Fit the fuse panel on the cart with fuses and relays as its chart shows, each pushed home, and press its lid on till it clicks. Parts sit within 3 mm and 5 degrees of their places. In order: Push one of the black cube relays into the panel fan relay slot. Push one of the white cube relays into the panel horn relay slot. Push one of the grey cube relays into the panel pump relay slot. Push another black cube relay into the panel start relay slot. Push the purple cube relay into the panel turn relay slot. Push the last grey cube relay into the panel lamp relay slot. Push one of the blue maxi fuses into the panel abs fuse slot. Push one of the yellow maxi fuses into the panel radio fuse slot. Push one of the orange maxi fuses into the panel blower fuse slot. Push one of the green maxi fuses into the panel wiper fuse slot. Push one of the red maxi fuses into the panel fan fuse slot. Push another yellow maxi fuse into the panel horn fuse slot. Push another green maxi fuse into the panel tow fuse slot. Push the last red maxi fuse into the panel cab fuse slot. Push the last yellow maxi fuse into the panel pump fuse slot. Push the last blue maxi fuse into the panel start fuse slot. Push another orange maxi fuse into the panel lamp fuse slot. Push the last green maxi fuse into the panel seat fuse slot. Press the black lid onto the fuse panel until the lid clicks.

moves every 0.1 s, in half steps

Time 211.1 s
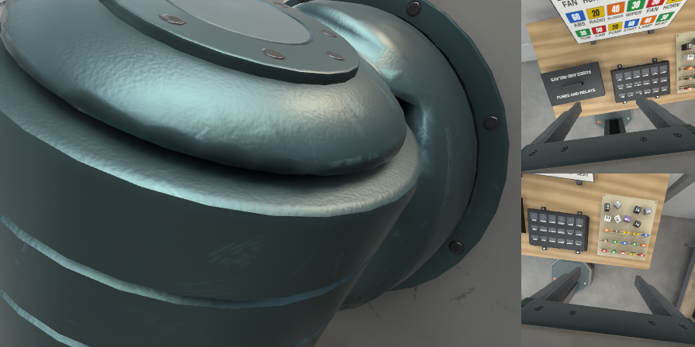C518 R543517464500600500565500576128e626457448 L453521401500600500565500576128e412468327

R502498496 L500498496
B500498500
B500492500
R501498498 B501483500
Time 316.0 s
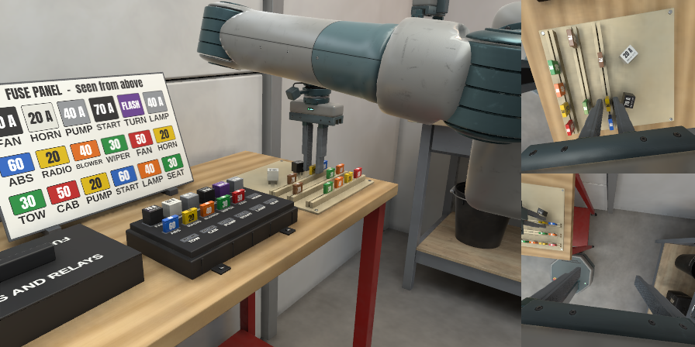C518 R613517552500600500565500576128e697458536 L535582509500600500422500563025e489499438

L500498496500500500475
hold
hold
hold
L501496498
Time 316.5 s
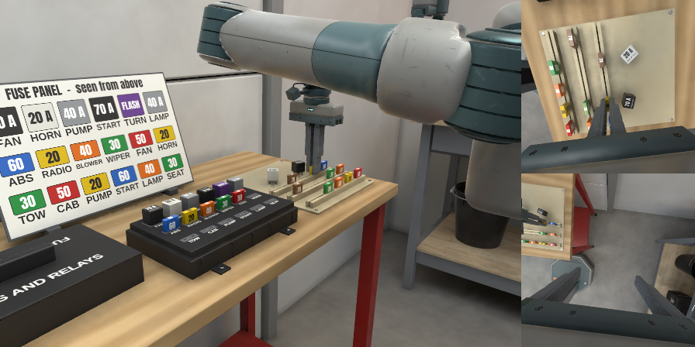C518 R613517552500600500565500576128e697458536 L535582508500600500422500563007e489499438

L501480498
L496462494
L481446469
L462440439
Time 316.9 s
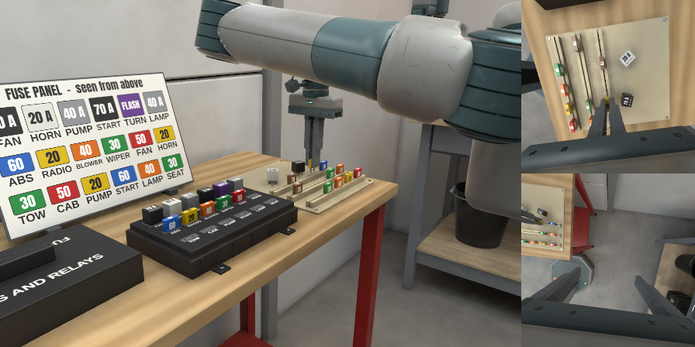C518 R613517553500600500565500576128e697458536 L534576506500600500422500563007e488496437

L444446411
L432456393
L428468387
L429474385e443482389
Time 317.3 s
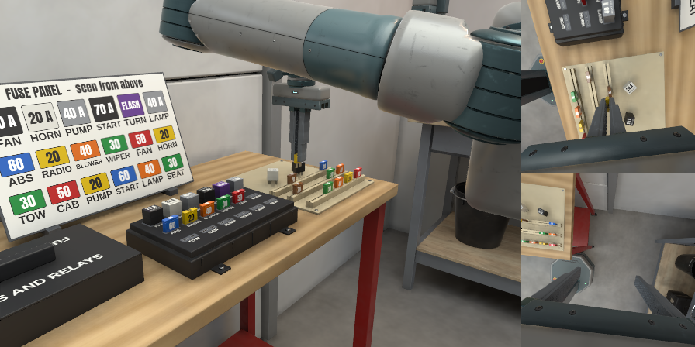C518 R613517552500600500565500576128e697458536 L523569489500600501422500563007e478491421

L429480385e446484381
L427482384
L425488383
L425490385
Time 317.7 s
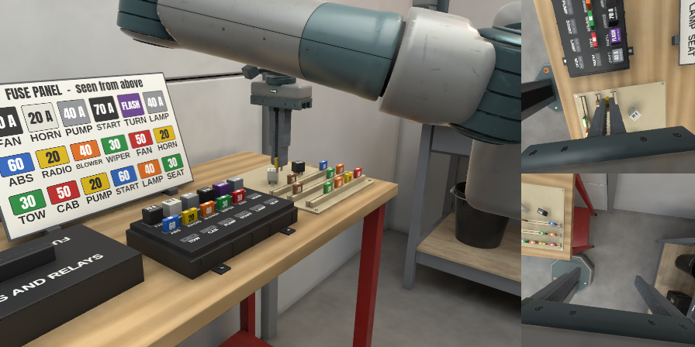C518 R613517552500600500565500576128e697458536 L510566471500600501422500563007e469489400

L431496390
L438502400
L448510415e485510408
L459518435
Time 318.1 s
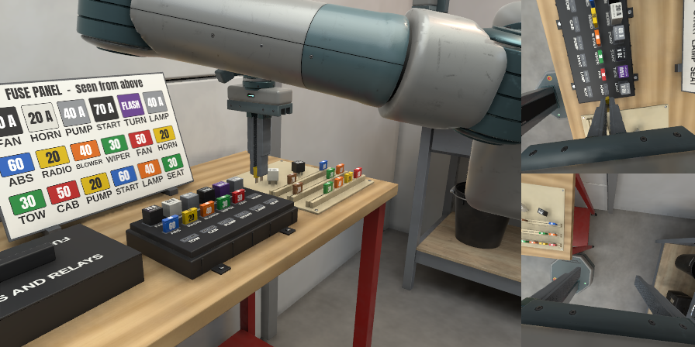C518 R613517552500600500565500576128e697458536 L500567455500600500422500563007e464491380

L474524460
L489524480
L497518492
hold
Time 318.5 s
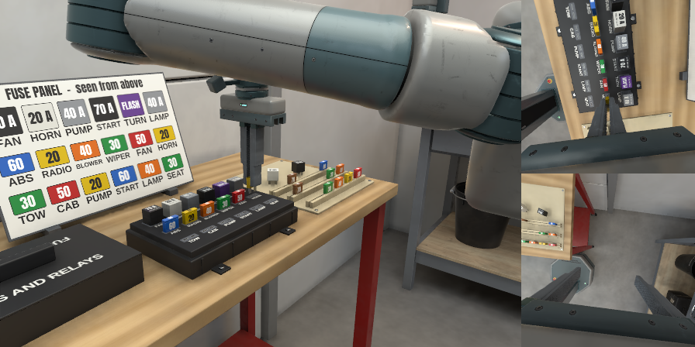C518 R613517552500600500565500576128e697458537 L498571451500600500422500563007e463493374

hold
hold
L502502496
L501508498
L501516498
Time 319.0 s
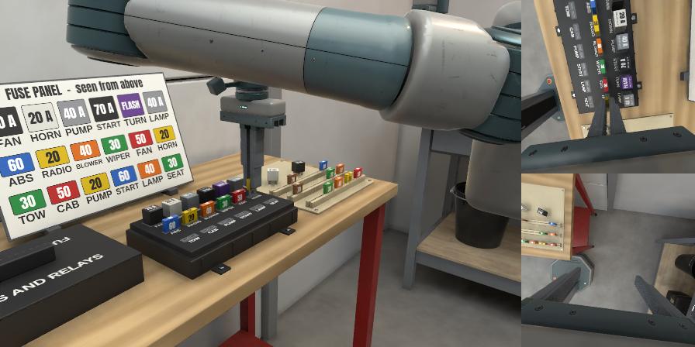C518 R613517552500600500565500576128e697458536 L498572451500600500422500563007e463494374

L501524498
L499528497
L501530498
L501534498
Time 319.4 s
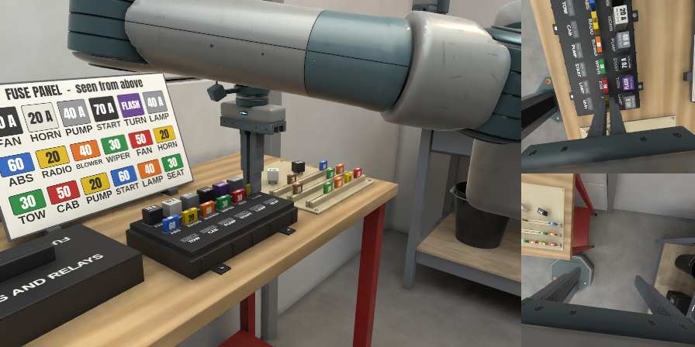C518 R614517552500600500565500576128e697458537 L498574451500600500422500563007e463496374

L501538498
hold
hold
L501514498
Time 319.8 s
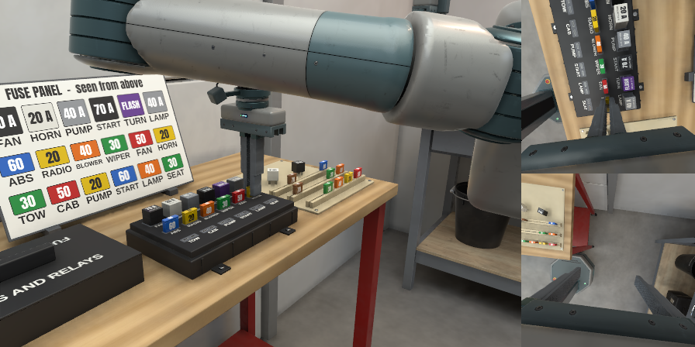C518 R614517552500600500565500576128e696458537 L498575451500600500422500563007e463497375

L501500498
L501496498
hold
hold
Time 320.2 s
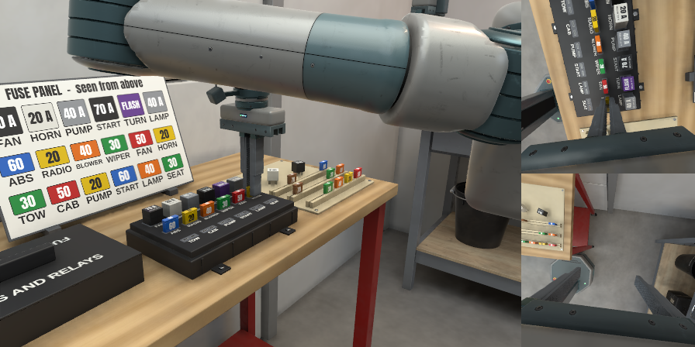C518 R613517553500600500565500576128e696458537 L498575451500600500422500563007e463497375

hold
hold
hold
L501496498500500500515
hold
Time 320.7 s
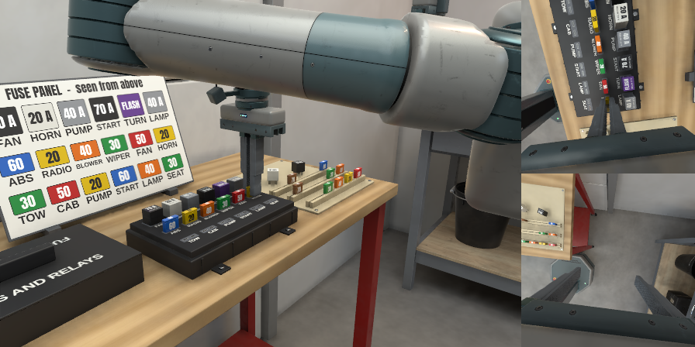C518 R613517552500600500565500576128e697458536 L498575451500600500422500563007e463497375

hold
hold
L502490496
L502476496
L510452502e506470507
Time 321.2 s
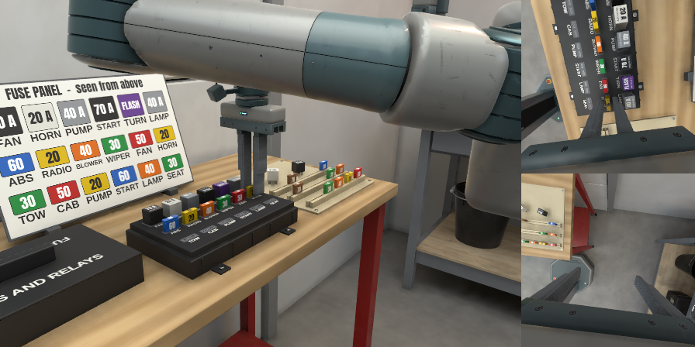C518 R613517552500600500565500576128e697458536 L498574451500600500422500563022e463496375

L527430512e509456519
L553426528502500501503e514448546
L580442542e519454574
L600468551500500500500e524466598
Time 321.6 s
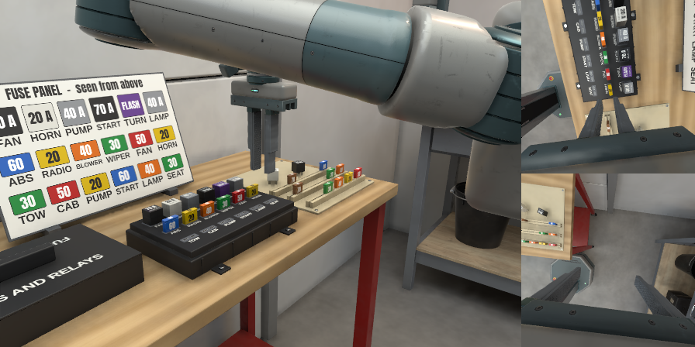C518 R613517552500600500565500576128e697458536 L503564454500600500422500563025e465488380

L609490556e528478613
L612508557e532490620
L611520556e536498619
L604530551
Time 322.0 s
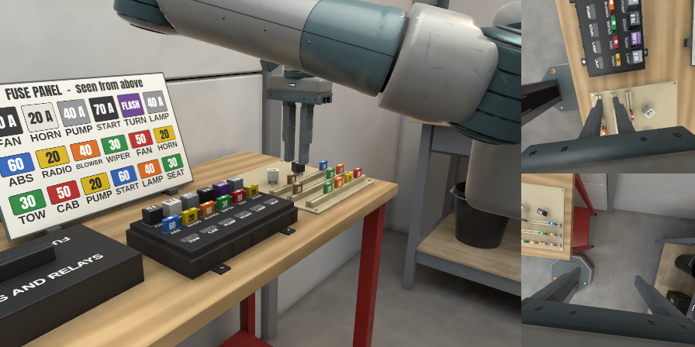C518 R613517553500600500565500576128e697458536 L523563465500600500422500563025e470485400

L593536546
L577538539
L561538530
L542536519
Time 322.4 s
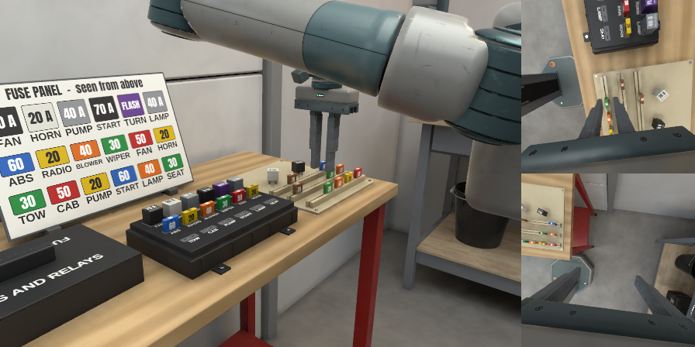C518 R613517553500600500565500576128e696458536 L537569473500600500422500563025e476487415

L524530511
L510522502
hold
hold
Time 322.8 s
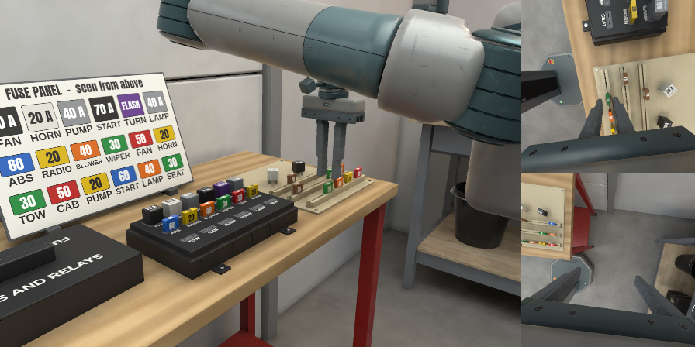C518 R613517552500600500565500576128e696458536 L540574474500600500422500563025e477490419

hold
hold
L499516497
L499534497
L500544496
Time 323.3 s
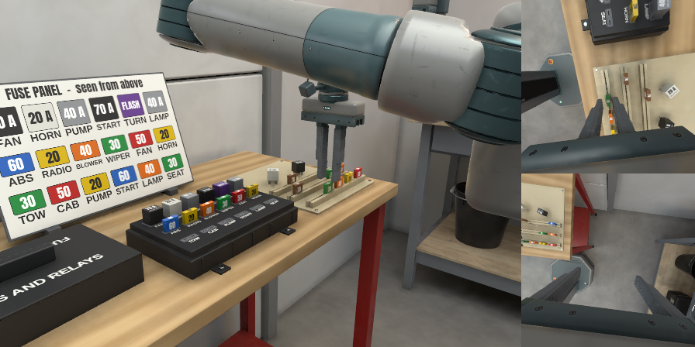C518 R613517552500600500565500576128e697458536 L540576474500600500422500563025e477492419

L501540498
L502526496
hold
hold
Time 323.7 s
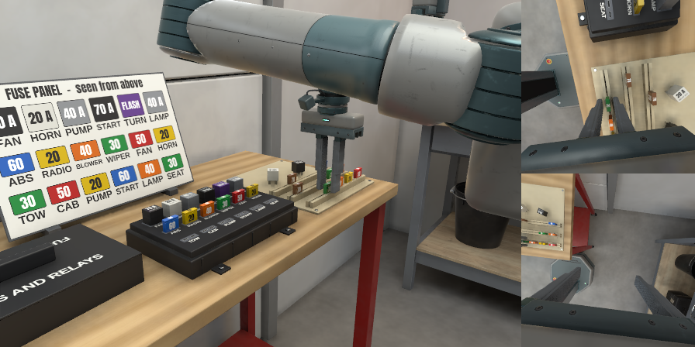C518 R613517552500600500565500576128e697458536 L540582474500600500422500563025e477496420

L501498498500500500475
hold
hold
hold
L500496496
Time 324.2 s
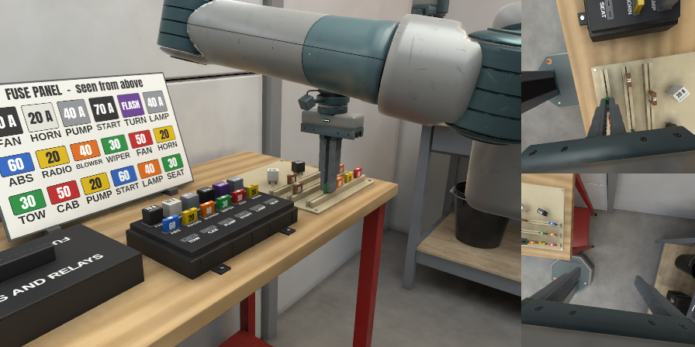C518 R613517552500600500565500576128e697458536 L540582474500600500422500563007e477496420

L500478496e500484496
L495460491e500468489
L473446468
L446446440
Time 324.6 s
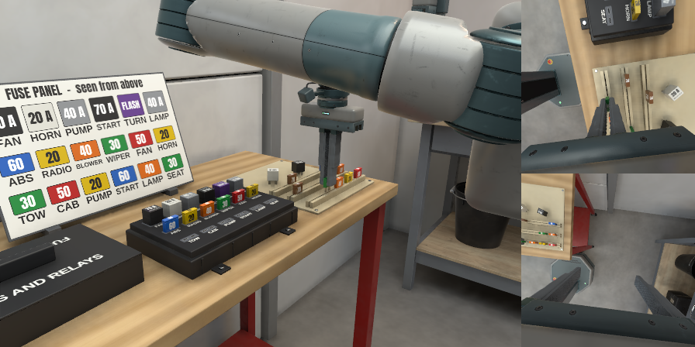C518 R613517553500600500565500576128e697458536 L539577473500600500422500563007e476492418

L422454415
L411464401
L407474395e456492355
L405478394e463496349
